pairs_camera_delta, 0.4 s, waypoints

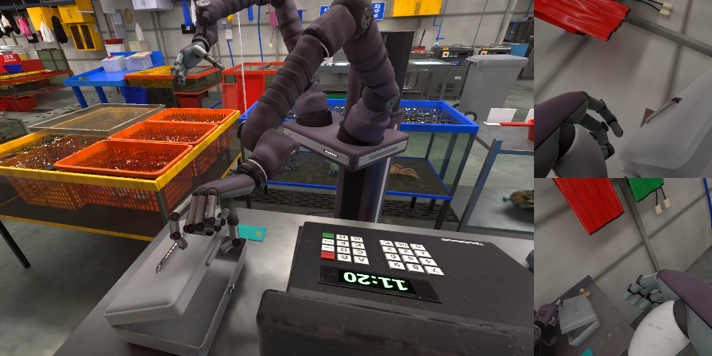R -210 -342 845, 48 78 -40, -87 36 -33, 114, tips 15 -24 137, 21 109 141, 4 109 141, -13 110 136, -28 111 118. L -112 127 462, -18 96 -24, 82 28 50, 36, tips 15 -6 129, 15 -78 130, 7 -35 80, -9 -32 70, -22 -32 63. Camera 476, -4 -87 -49

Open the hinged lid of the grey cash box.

R: position x=+0 y=+0 z=+0 | L: position x=-34 y=-35 z=-5 rotation rx=-1.3 ry=+17.2 rz=-10.2 grip=-1 thumb thumb_x=+0 thumb_y=-1 thumb_z=+0 index index_x=+0 index_y=+0 index_z=+0 middle middle_x=+0 middle_y=+0 middle_z=+0 ring ring_x=+0 ring_y=+0 ring_z=+0 little little_x=+0 little_y=+0 little_z=+0
